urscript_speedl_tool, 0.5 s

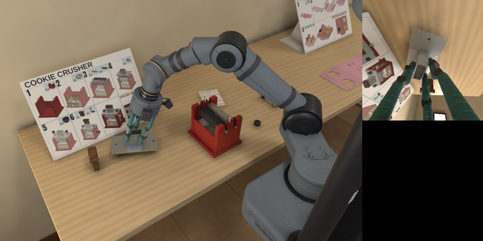R -180 805 807, -34 94 -4, 86 30 -40, 41. Base. Camera 872, -1 67 74, 100 1 0

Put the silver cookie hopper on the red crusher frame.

speedl(in_tool([-0.010, -0.016, -0.051, 0.00, 0.00, 0.00]), a=5)
rq_move(193)
set_base([0.000, 0.000, 0.000])
